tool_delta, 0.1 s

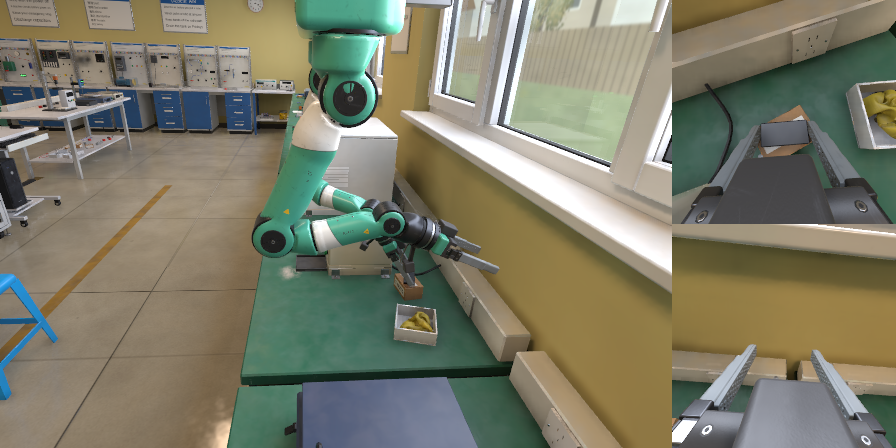R 343 409 751, 92 39 8, 8 0 -100, 80. L 255 635 1040, 55 83 -10, -18 0 -98, 69. Base. Camera 698, 1 41 91, 100 -3 0

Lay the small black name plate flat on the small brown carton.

L497500501500500500490
